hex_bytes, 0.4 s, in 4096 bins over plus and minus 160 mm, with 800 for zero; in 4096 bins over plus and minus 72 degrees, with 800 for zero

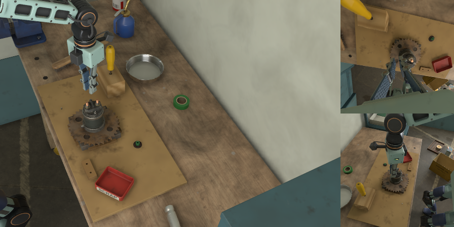R -184 945 911, 0 100 -1, 81 -1 -59, 14. Camera 1125, 6 76 65, 100 -8 0

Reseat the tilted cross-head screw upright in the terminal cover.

7E97FF8038077FA51DE62
